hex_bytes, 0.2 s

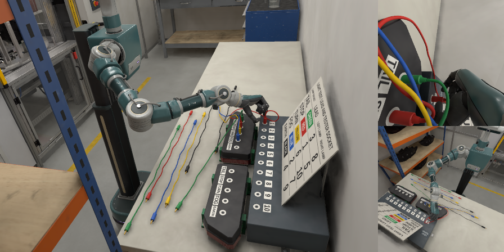R 246 682 1034, 58 70 -41, 68 -14 72, 12, tips 18 28 107, 18 67 108, 6 43 74, -10 40 68, -22 39 58. Base. Camera 788, -5 55 83, 100 10 0

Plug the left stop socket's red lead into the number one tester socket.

7EF8016837FDA8A807E108008008008008008008068027EE8008007EC800800800800800800
